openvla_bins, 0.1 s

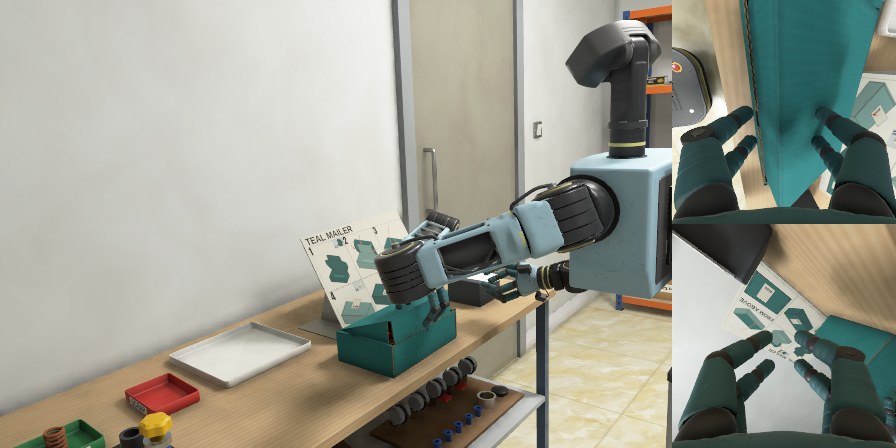R 412 156 1547, -81 13 57, -30 74 -60, 22, tips 18 -19 131, 19 19 131, -19 19 131, -19 -19 131. L 193 206 1374, -18 89 42, -72 -41 56, 64, tips 18 40 131, 19 -40 131, -19 -40 131, -19 40 131. Base. Camera 607, -7 -98 -20

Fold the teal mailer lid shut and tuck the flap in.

131 128 132 135 129 123 51 128 128 128 128 128 128 128 128 128 128 128 128 130 131 127 122 130 122 165 128 130 128 128 127 128 128 127 128 128 130 128 128 128 128
